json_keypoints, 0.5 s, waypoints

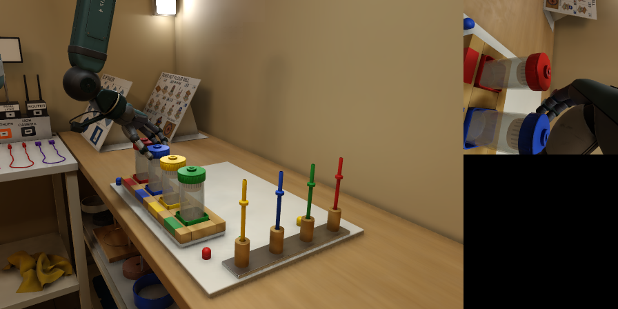R 458 37 154, 44 -42 -80, 69 72 0, 65, tips 15 6 124, 22 87 126, 4 87 126. Base. Camera 137 -797 418, 53 80 -30, 84 -55 2
{"arm": {"points": [405.3, 86.7, 249.4, 428.2, 6.1, 153.5, 487.2, 67.7, 153.7], "thumb": [14.8, 6.5, 124.3], "index": [21.5, 86.9, 125.7], "middle": [3.8, 86.7, 125.6]}, "base": [0.0, 0.0, 0.000]}

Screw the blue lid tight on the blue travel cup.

{"arm": {"points": [401.2, 87.9, 246.8, 431.5, 7.4, 154.3, 484.4, 66.3, 154.2], "thumb": [14.8, 11.5, 124.3], "index": [21.5, 82.9, 125.7], "middle": [3.7, 81.7, 125.6]}, "base": [-0.1, 0.0, 0.000]}
